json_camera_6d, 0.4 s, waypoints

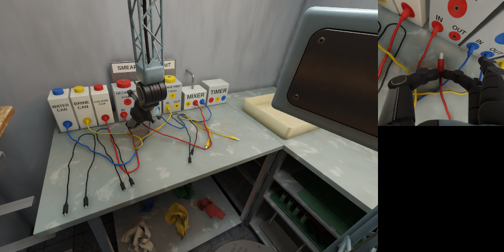R -232 -19 839, -38 36 86, 68 -53 52, 2, tips 0 -15 158, 30 95 177, 0 11 160, -30 95 176. Camera 1332, 7 -82 -56
{"arm": {"position": [-0.232, -0.019, 0.839], "rotation": [-0.634, -0.772, 0.045, 0.677, -0.525, 0.516], "gripper": 0.002, "thumb": [0.000, -0.015, 0.158], "index": [0.030, 0.095, 0.177], "middle": [0.000, 0.011, 0.160], "ring": [-0.030, 0.095, 0.176]}}

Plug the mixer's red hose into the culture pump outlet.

{"arm": {"position": [-0.250, -0.032, 0.877], "rotation": [-0.472, -0.842, 0.260, 0.867, -0.390, 0.310], "gripper": 0.000, "thumb": [0.000, -0.004, 0.152], "index": [0.030, 0.095, 0.177], "middle": [0.000, -0.006, 0.150], "ring": [-0.030, 0.095, 0.176]}}
